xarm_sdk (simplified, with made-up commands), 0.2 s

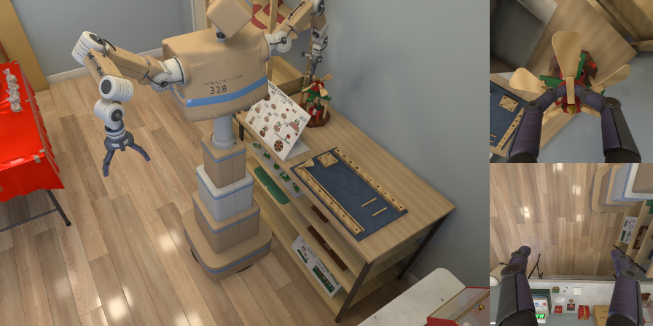R 286 -520 525, 0 0 -100, 0 100 0, 126, tips 0 -74 146, 0 74 147. L -139 665 290, -2 -4 -100, -64 76 -2, 6, tips 0 11 146, 0 -12 146. Base. Camera 1216 -607 1417, -59 36 -72, 51 86 2
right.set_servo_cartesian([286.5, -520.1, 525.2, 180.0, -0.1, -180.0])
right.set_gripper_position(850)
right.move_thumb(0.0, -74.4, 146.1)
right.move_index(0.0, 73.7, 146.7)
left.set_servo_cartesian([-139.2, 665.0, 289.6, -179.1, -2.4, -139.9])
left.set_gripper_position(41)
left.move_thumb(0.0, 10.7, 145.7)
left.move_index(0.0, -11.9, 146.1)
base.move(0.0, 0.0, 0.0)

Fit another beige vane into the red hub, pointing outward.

right.set_servo_cartesian([286.3, -520.0, 525.2, 180.0, -0.1, -180.0])
right.move_index(0.0, 73.6, 146.8)
left.set_servo_cartesian([-139.0, 664.6, 289.0, -179.2, -2.4, -140.0])
left.set_gripper_position(0)
left.move_thumb(0.0, -4.8, 138.4)
left.move_index(0.0, 9.3, 135.4)
base.move(-0.1, 0.1, 0.0)
